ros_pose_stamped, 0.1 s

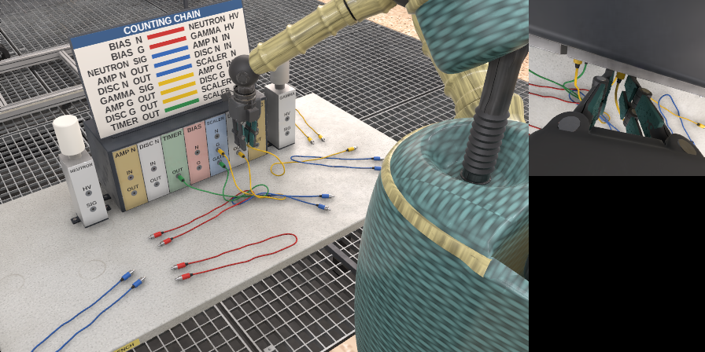R 829 -198 123, 7 -1 -100, -14 -99 0, 21. Camera -209 644 961, 61 -53 -59, -67 -74 -3
pose: {position: {x: 0.8287, y: -0.1980, z: 0.1226}, orientation: {x: 0.997, y: -0.070, z: 0.033, w: 0.001}}
gripper: {position: 0.0209}

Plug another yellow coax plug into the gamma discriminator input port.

pose: {position: {x: 0.8295, y: -0.1976, z: 0.1233}, orientation: {x: 0.997, y: -0.070, z: 0.033, w: 0.001}}
gripper: {position: 0.0267}
